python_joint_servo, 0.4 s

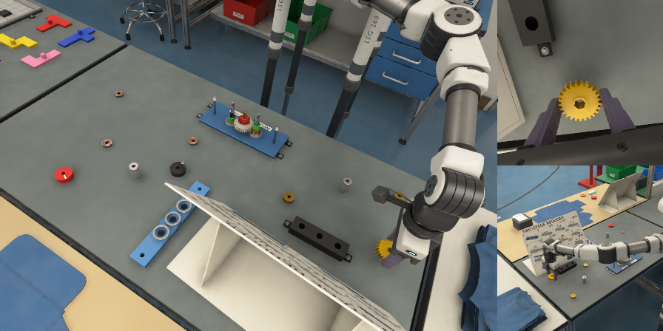R joints -73 91 106 63 82 76 97, 718 438 49, 1 0 -100, -100 -7 -1, 52. Torso joints 672. Base. Camera 1132 273 662, -56 -26 -79, -52 85 9
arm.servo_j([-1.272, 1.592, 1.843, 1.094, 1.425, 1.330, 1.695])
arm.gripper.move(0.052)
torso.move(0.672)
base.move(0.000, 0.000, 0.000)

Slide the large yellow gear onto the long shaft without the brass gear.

arm.servo_j([-1.406, 1.693, 1.826, 1.587, 1.445, 1.308, 1.485])
arm.gripper.move(0.042)
